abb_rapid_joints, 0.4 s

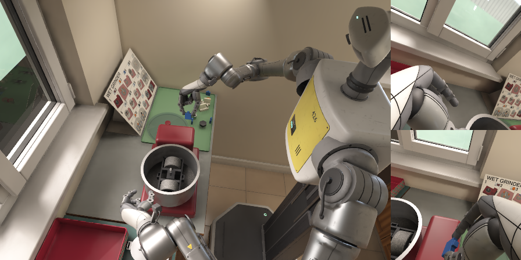R joints 16 50 -26 144 37 -88 77, 489 -206 330, -7 39 -92, 98 -12 -13, 11, tips 16 33 134, 17 71 135, 7 48 67, -11 47 60. L joints 19 55 -34 117 64 -33 72, 594 170 298, -6 -89 -46, -98 -3 18, 24, tips 14 -23 134, 16 -79 136, 7 -47 80, -11 -43 71. Torso joints 900. Base. Camera 433 550 1101, 2 -65 -76, -99 -12 8
T_ROB_R: MoveAbsJ [15.6,49.8,-25.7,143.9,37.4,-88.2,76.7], vmax, fine, tool0;
T_ROB_R: g_MoveTo 11.0;
T_ROB_R: Set_thumb [15.6,32.6,133.9];
T_ROB_R: Set_index [16.6,71.1,135.2];
T_ROB_R: Set_middle [7.2,48.3,67.4];
T_ROB_R: Set_ring [-10.6,47.0,60.2];
T_ROB_L: MoveAbsJ [18.7,55.0,-33.9,117.1,63.8,-33.1,72.4], vmax, fine, tool0;
T_ROB_L: g_MoveTo 24.3;
T_ROB_L: Set_thumb [14.0,-22.6,133.9];
T_ROB_L: Set_index [16.3,-79.3,135.6];
T_ROB_L: Set_middle [7.1,-47.0,80.0];
T_ROB_L: Set_ring [-10.8,-43.4,71.1];
Set_torso [900.4];
Set_base [0.0,0.0,0.0];

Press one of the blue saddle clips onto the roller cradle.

T_ROB_R: MoveAbsJ [23.0,38.3,-22.3,140.1,45.6,-87.4,89.9], vmax, fine, tool0;
T_ROB_R: g_MoveTo 0.0;
T_ROB_R: Set_thumb [17.3,48.5,129.0];
T_ROB_R: Set_index [18.4,54.6,130.2];
T_ROB_R: Set_middle [7.2,48.3,67.3];
T_ROB_R: Set_ring [-10.6,47.1,60.3];
T_ROB_L: MoveAbsJ [13.8,51.4,-30.9,117.2,69.6,-27.8,77.7], vmax, fine, tool0;
T_ROB_L: g_MoveTo 24.5;
T_ROB_L: Set_thumb [14.1,-22.3,134.0];
T_ROB_L: Set_index [16.2,-79.3,135.6];
T_ROB_L: Set_middle [7.0,-46.9,80.0];
T_ROB_L: Set_ring [-10.8,-43.5,70.9];
Set_base [0.1,0.1,0.0];
